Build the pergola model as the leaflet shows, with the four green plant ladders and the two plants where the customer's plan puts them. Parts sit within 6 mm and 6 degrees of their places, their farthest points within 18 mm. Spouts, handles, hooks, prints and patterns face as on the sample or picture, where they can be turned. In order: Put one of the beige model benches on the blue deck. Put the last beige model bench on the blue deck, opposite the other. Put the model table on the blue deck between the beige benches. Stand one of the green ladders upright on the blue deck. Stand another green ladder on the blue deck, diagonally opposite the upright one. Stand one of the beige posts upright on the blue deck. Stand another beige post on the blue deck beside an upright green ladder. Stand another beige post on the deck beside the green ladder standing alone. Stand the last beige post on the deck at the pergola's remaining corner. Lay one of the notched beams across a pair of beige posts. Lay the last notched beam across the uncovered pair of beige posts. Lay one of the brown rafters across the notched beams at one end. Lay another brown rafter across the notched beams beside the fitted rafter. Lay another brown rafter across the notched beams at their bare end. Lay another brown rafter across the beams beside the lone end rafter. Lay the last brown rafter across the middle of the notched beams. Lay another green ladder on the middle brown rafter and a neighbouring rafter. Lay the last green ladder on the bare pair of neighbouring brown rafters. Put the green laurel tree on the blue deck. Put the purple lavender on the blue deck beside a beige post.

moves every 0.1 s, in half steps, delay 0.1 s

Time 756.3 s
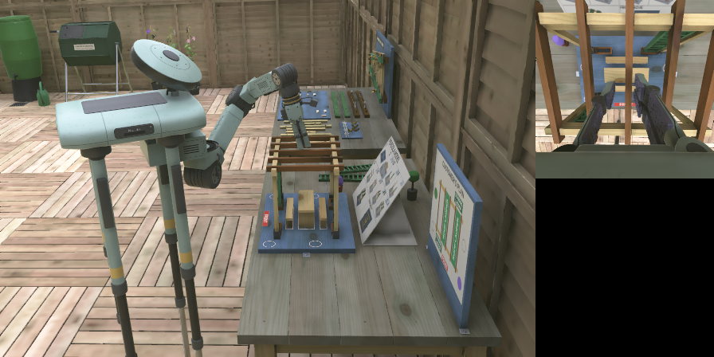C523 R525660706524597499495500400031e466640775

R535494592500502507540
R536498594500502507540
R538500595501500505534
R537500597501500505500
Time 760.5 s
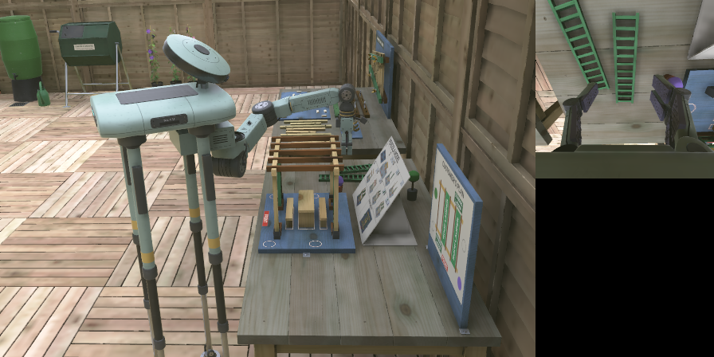C523 R576705802500600500489500401084e489665811

R500526500
R500548500
R502566501
R502576501
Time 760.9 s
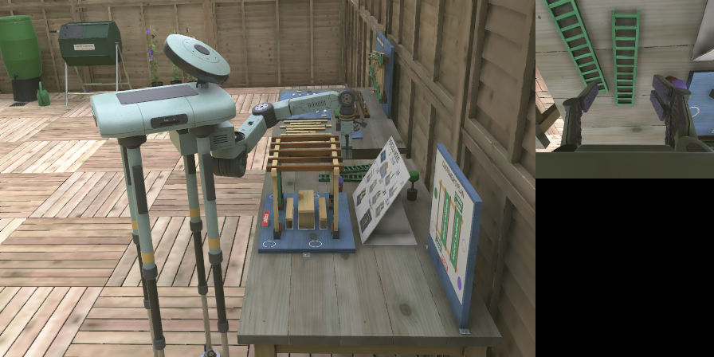C523 R576710802500600500489500401084e488668812

R503572499
R500552500
R500532500
R500512500
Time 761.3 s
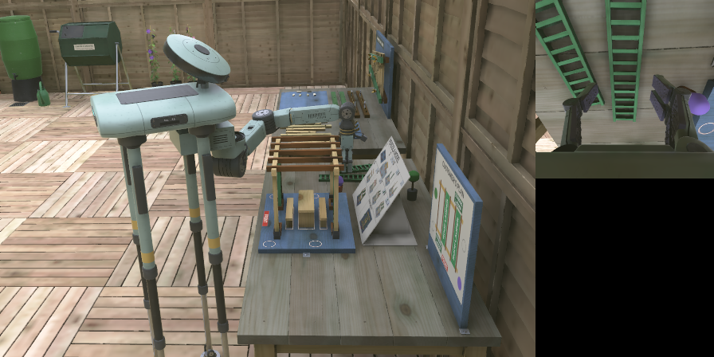C523 R576726802500600500489500401084e487675813

R501504498
hold
hold
R500500500
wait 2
R500510500
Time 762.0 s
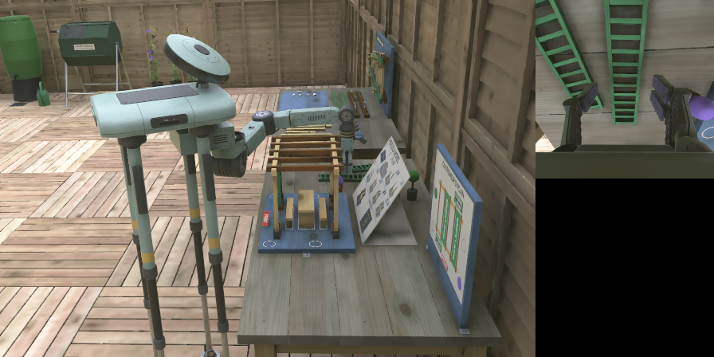C523 R576727802500600500489500401084e487676814

R498520499
R498528499499502502500
R499532502
R500528500
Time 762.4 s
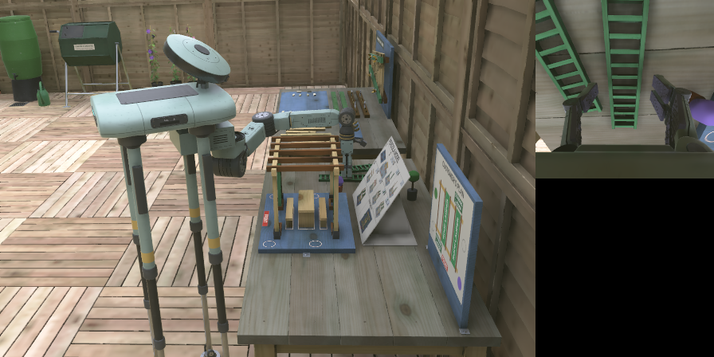C523 R576731802500600500489500401084e487678814

R500520500498500499460
R500512500498500499460
R499504502500500500460
R500500500503500499460
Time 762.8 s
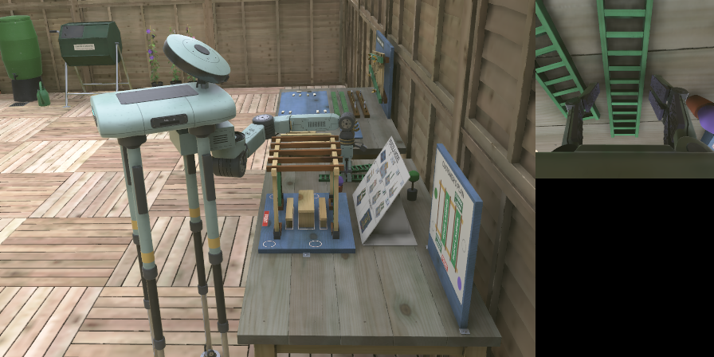C523 R576736802500600499489499401076e487681814

R500500500500500500460
R500500500500500500460
R500500500500500500490
R500500500500500500490
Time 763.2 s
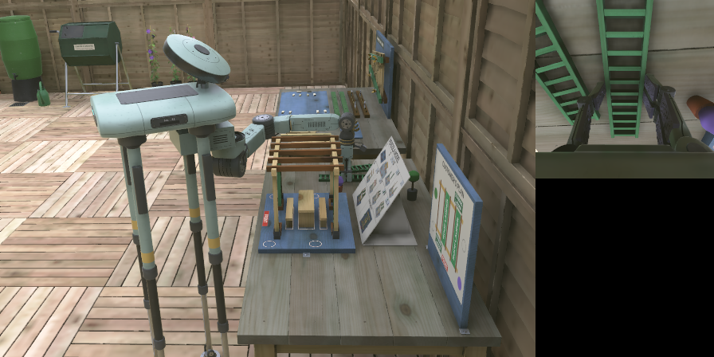C523 R576736802500600500488500401059e487681814

R500500500500500500490
hold
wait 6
R498490499
R498474499
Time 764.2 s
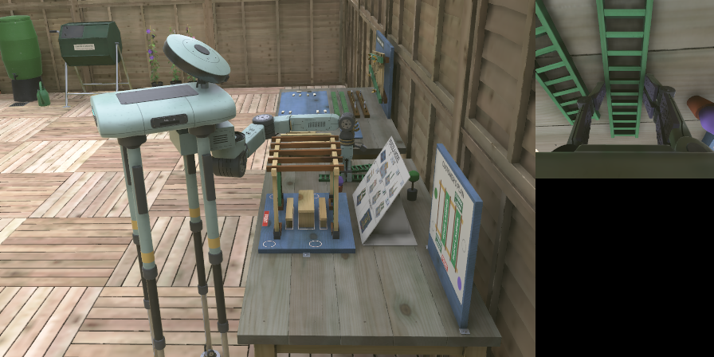C523 R576736802500600500488500401059e487681814

R497452494
R494434487
R485420473
R479414460
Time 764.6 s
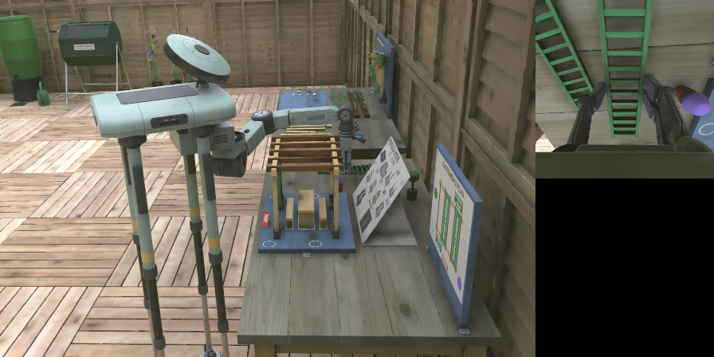C523 R575724800500600500489500401059e486676814

R474416453499498502500
R474416453e490446490
R474418453e486434485
R475418451500498500500e487438483
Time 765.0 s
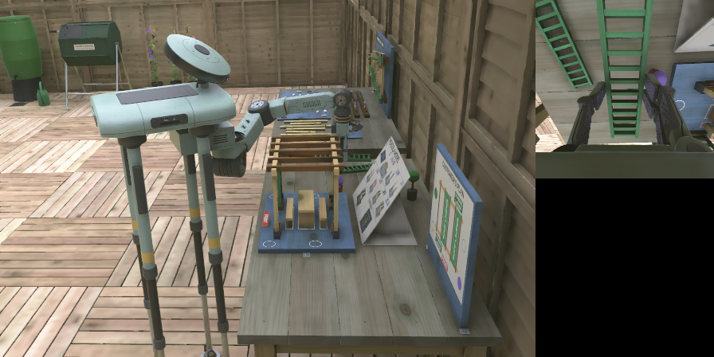C523 R569705790500600500489500401059e484665812

R475418451
R473416450
R472416452
R475418451e503468483
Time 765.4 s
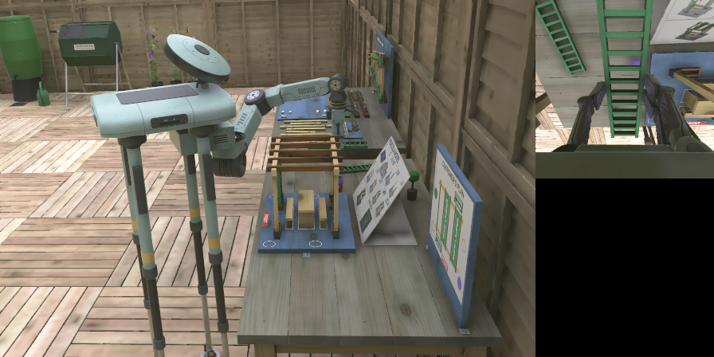C523 R563686779500600500490500400059e482652808

R473422447499498502500e507472483
R468424443
R465430436
R462438430
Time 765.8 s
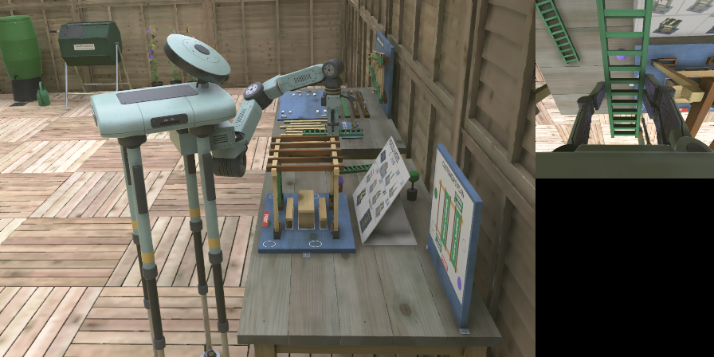C523 R557669767500600500491500400059e482644804

R460450424500498500500
R458462421
R454472416e499474481
R454482416e512488486
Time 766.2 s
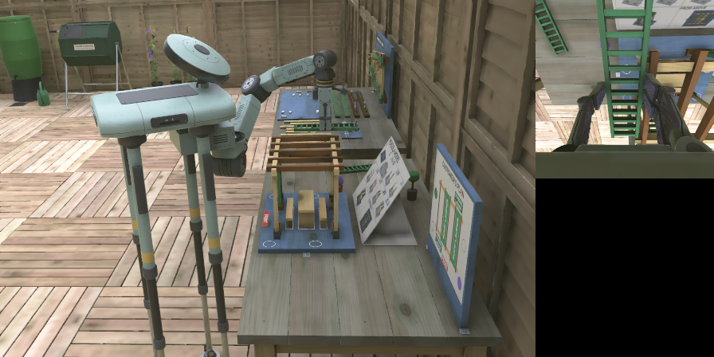C523 R547659750500600501492501400059e481635799

R454490411497498501500e521496487
R454498411e529500486
R452502410e535500483
R453504413e541500480
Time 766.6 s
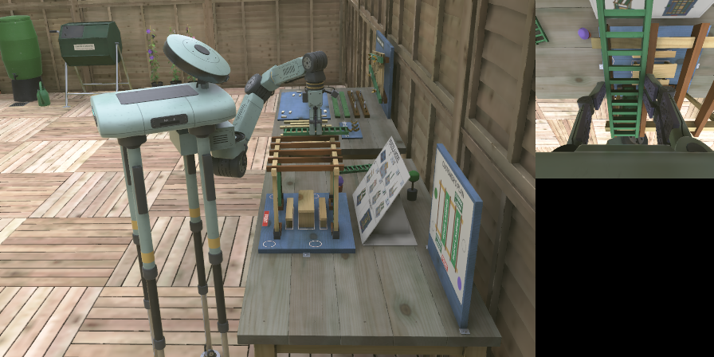C523 R536657730501600500493500400059e484633795

R457506422499498502500e542502478
R464508433e541502480
R477512455e535508488
R490514478e524514498
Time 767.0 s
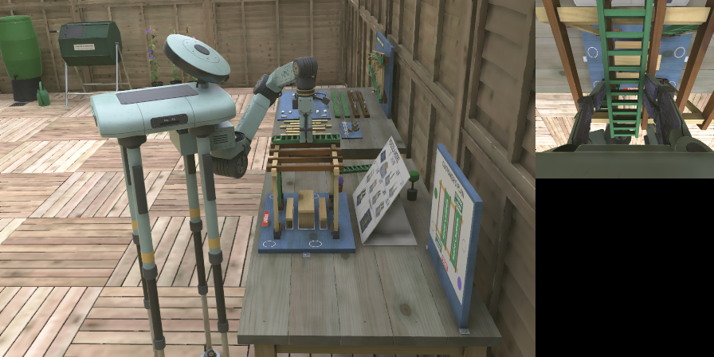C523 R527658714500600501494501400059e493633790

R497512494e512512502
hold
R501502498
hold
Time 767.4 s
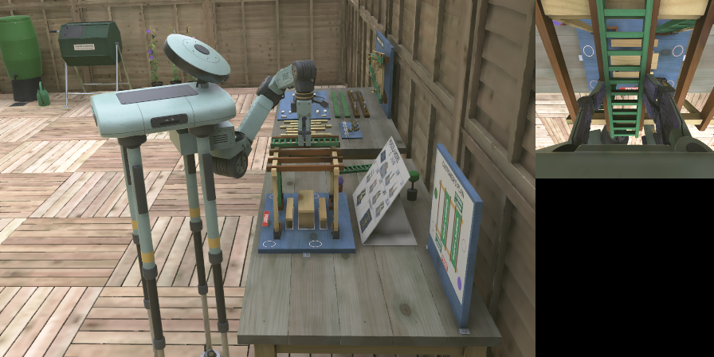C523 R527660713500600500494500400059e497635790

R500500500
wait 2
R502504501
R502506501
R500508500
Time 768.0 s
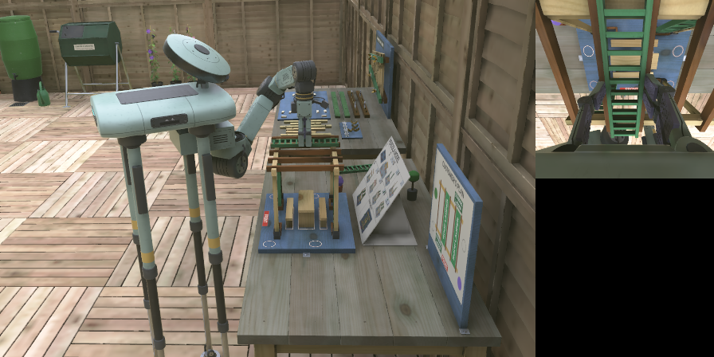C523 R527661713500600500494500400059e497635790

R500508500
R500508500
R500506500
R500506500
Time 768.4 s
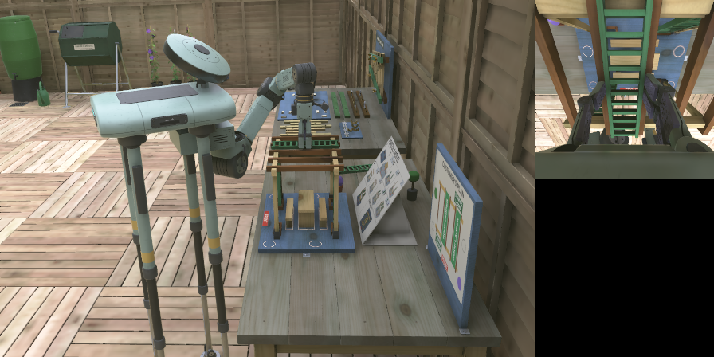C523 R527663713500600500494500400059e497636791

R500506500
R500506500
hold
R500502500
R500500500
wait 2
R500500500500500500513
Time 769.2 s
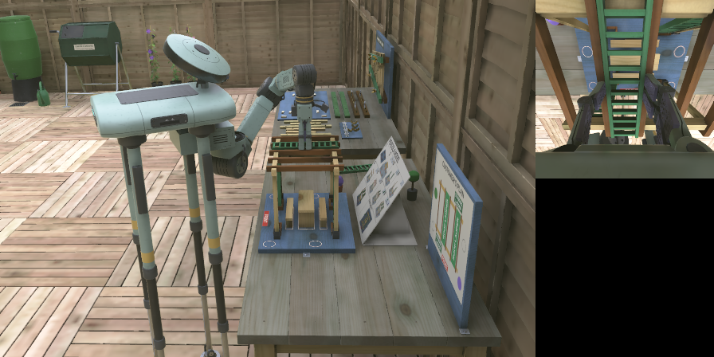C523 R527664713500600500494500400059e497636791

hold
hold
hold
hold
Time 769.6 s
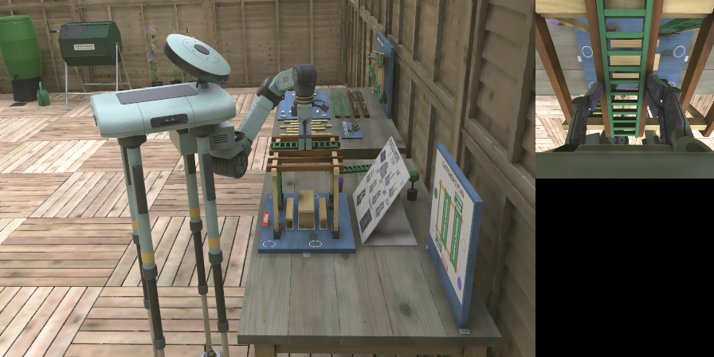C523 R527664713500600500494500400072e497636791

hold
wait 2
R500488500
R501476503
R506466510
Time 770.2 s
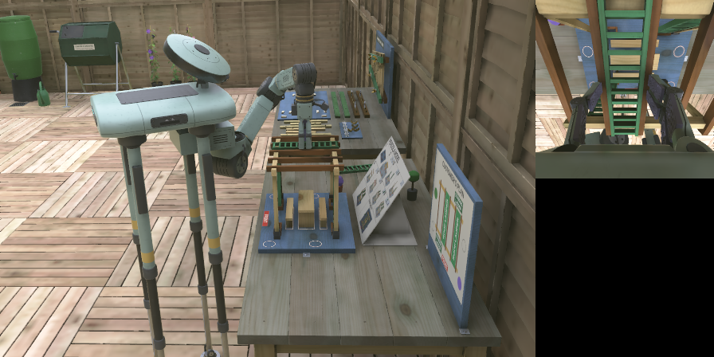C523 R527662713500600500494500400072e497636791

R512464523500500500512
R527472550500498500500
R539486573501496498500
R545494586500496500500e474516529
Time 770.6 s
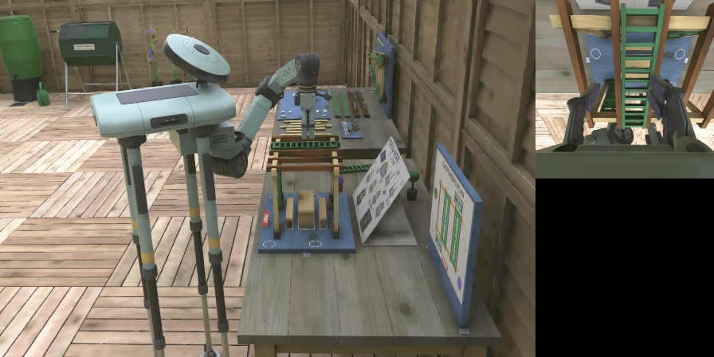C523 R531655721500600500495500400081e495635791

R549498588500496500500e458504525
R550498591501496498500e457498519
R549500592503496499500e464496514
R549500592503496499500e471494511
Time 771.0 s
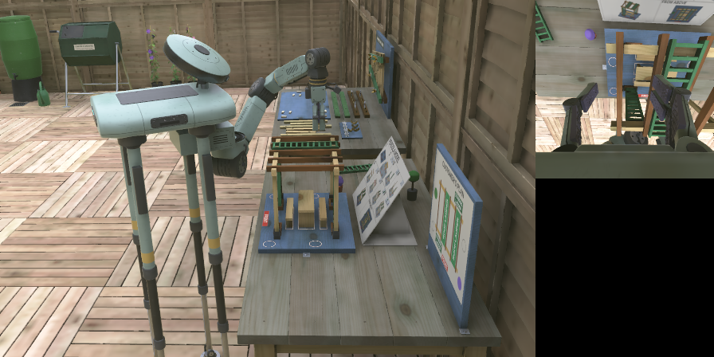C523 R542655740500600499498499400084e488638797

R550502591501496498500e478496506
R549506588501496498500e487502506
R547512587501496498500e496506507
R549522588501496498500
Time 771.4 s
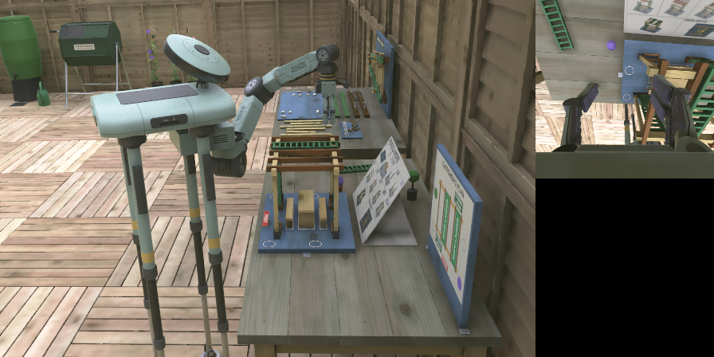C523 R553656760500600499501499400084e484638799

R547532587503496499500
R546542584503496499500
R545550579501496498500
R542558572501496498500
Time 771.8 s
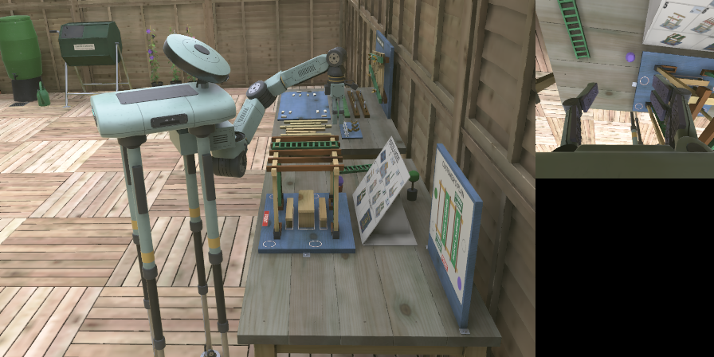C523 R563663779500600499504499400084e485642802

R539566569
R538572563501496498500
R534576561
R534578561501496498500
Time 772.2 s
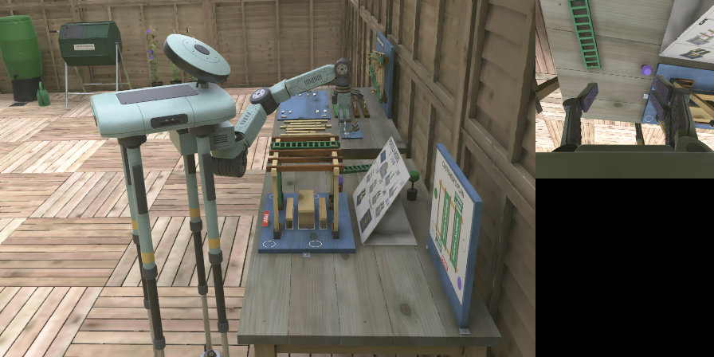C523 R571678794500600499507499400084e488650805

R533578558
R533580558503496499500
R535578559503496499500
R534578557501496498500
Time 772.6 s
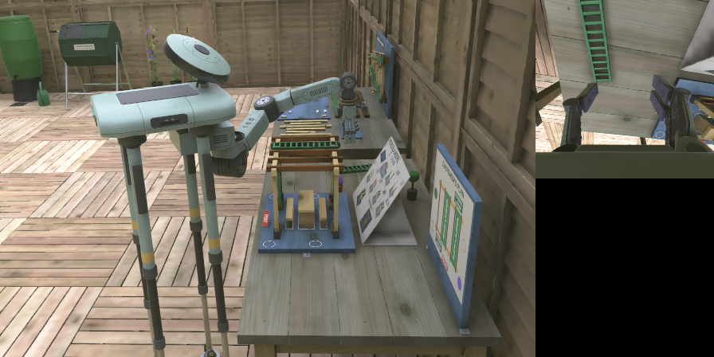C523 R578695808500600500510500401084e491659807

R534578557501496498500
R534580557501496498500
R534578554501496498500
R529576549
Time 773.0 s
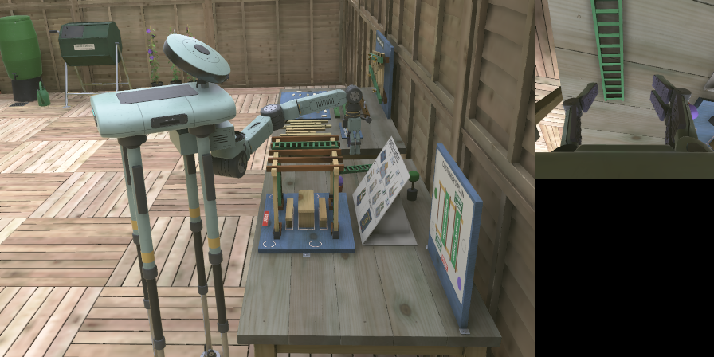C523 R585713821500600499513499401084e497668807

R525570542
R517550523
R507530508
R502514501
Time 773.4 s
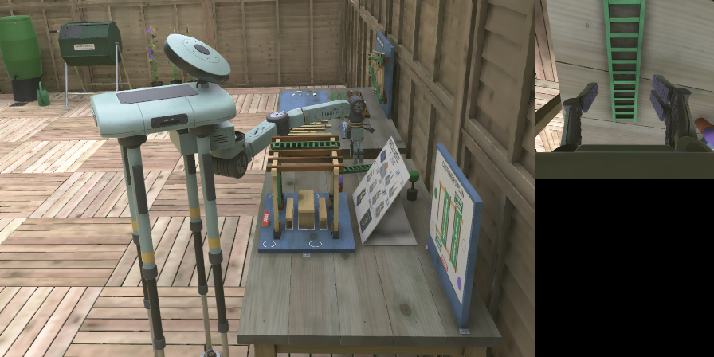C523 R590726828500600499514499401084e503675806

R502506501
R503502499
hold
R501500498500498500500
hold
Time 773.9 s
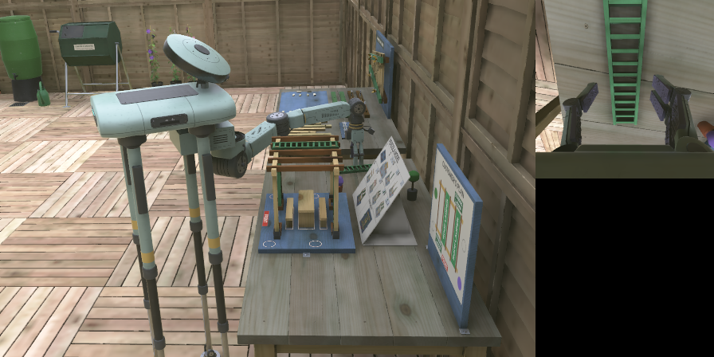C523 R590727828500600500514500401084e503676806

R500500500500500500500
hold
R500502500
R500508500
R498518499
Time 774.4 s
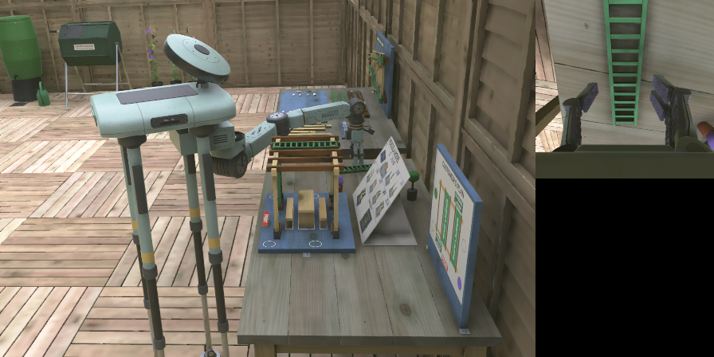C523 R590728828500600500514500401084e503676806

R498528499
R500534500
R500530500
R500520500500500500460
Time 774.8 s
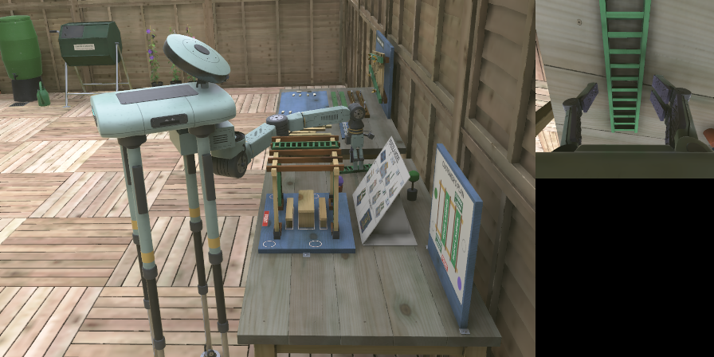C523 R590734828500600500514500401084e502679807

R499510502500500500460
R499504502500500500460
R500502500500500500460
R500500500500500500460
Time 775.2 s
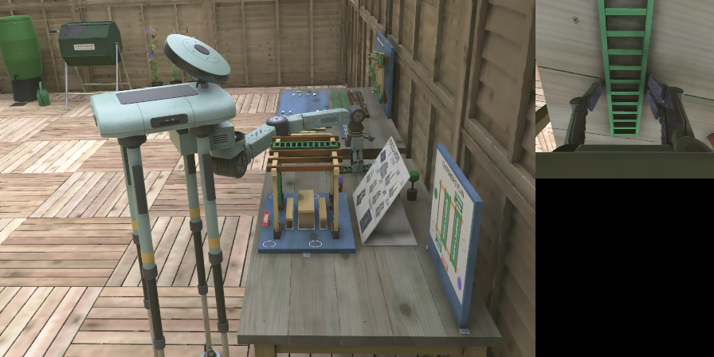C523 R589736828500600500514500401069e502681807

R500500500500500500460
R500500500500500500490
R500500500500500500490
R500500500500500500490
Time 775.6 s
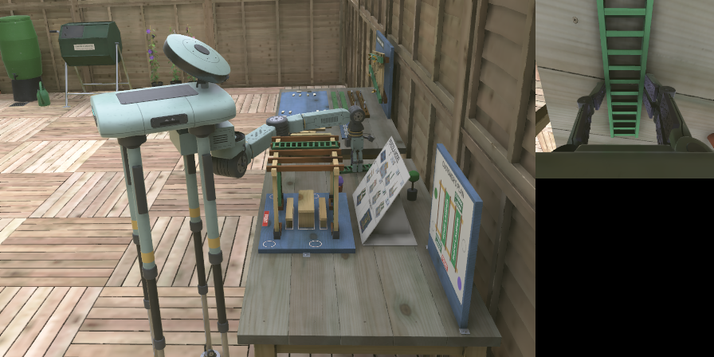C523 R590736828500600500515500401059e502681807

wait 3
R500488500
R499474497
R496454491
R491438483500502500500
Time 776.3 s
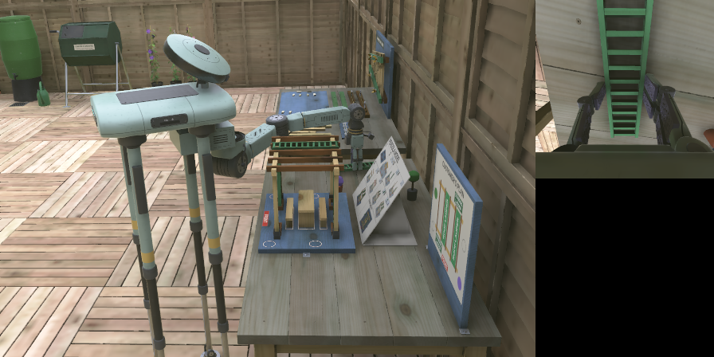C523 R589732828500600500515500401059e502679807

R481428464498506499500
R474430446497508498500
R470430436497510498500
R469430434496512500500
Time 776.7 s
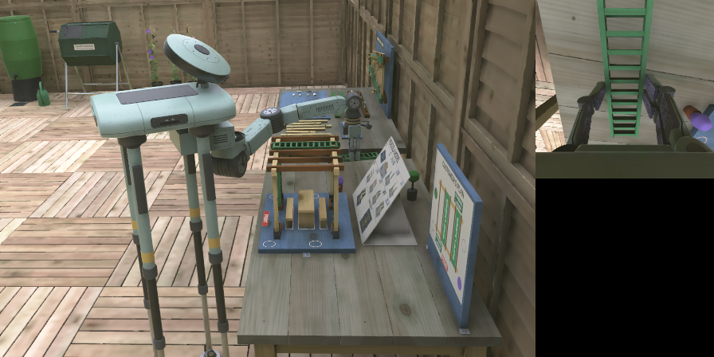C523 R585717819502600499510499400059e496672809

R466428430496512500500
R465430432496512500500
R467434433494512499500e480480502
R468432431494510499500
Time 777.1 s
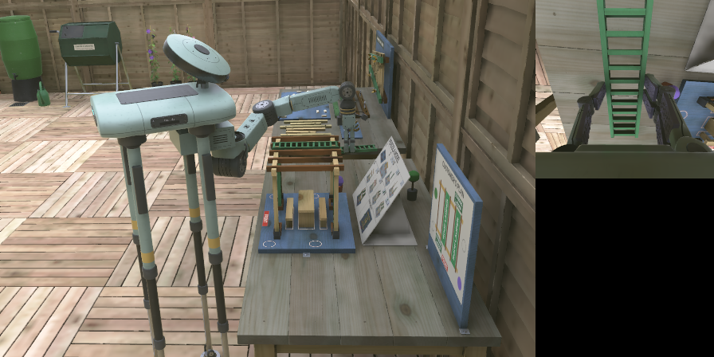C523 R577701804503600497501497400059e489664810

R466430430496510500500
R466430430496512500500
R468432431496512500500
R467432433496512500500
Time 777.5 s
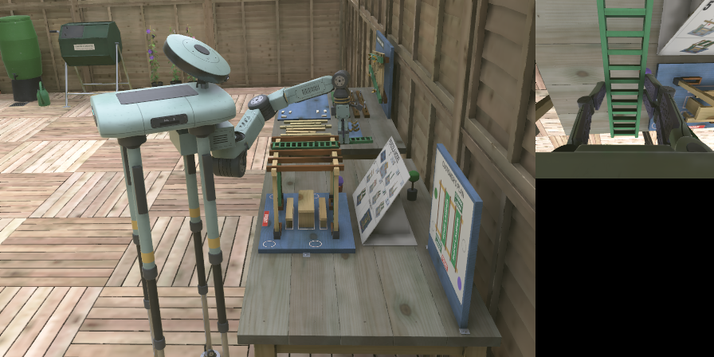C523 R570686789504600494492494400059e485659810

R468432431494512499500
R467432433494510499500
R468430431496510500500
R466430430496512500500
